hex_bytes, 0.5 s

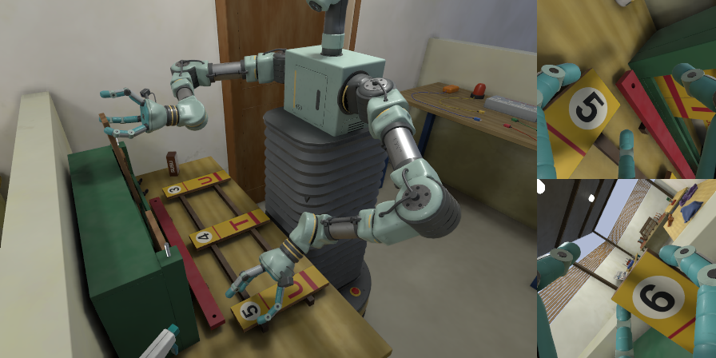R -425 320 791, -84 -18 -52, -16 98 -8, 86, tips 0 -59 147, 42 21 149, -42 20 149. L -57 671 489, -70 58 -42, -49 -82 -30, 102, tips 0 59 147, 51 -30 147, -51 -29 146. Base. Camera 764, 0 55 84, 100 0 0

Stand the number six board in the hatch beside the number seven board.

7D3C2A6A96007F36FC80280080080080080080080080080080080080080080080048E800800800800800800800800800800800800
